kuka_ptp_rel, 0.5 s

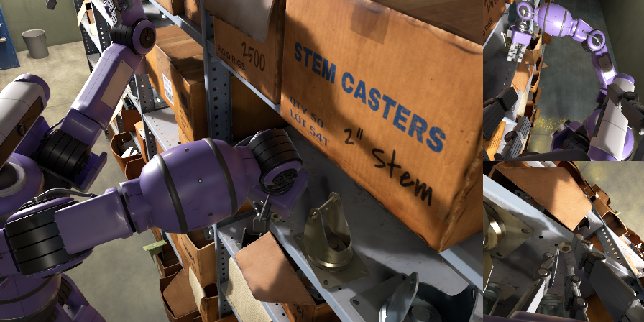R joints 133 35 -103 53 -27 79 147, 601 120 39, -4 47 -88, -95 25 17, 16. L joints 158 90 -52 89 -42 108 -129, 195 191 379, 51 -60 -61, -52 -78 34, 128. Torso joints 536. Camera 723 -506 643, -24 76 -60, 95 30 0

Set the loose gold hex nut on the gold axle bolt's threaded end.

R: PTP_REL {A1 -1.49, A2 9.05, A3 1.65, A4 9.57, A5 -2.99, A6 -5.11, A7 -15.74}
R: GRIP(12.6)
L: PTP_REL {A1 -0.42, A2 0.20, A3 -0.12, A4 0.21, A5 0.08, A6 -0.24, A7 -0.22}
SET_torso({t1 1.0})
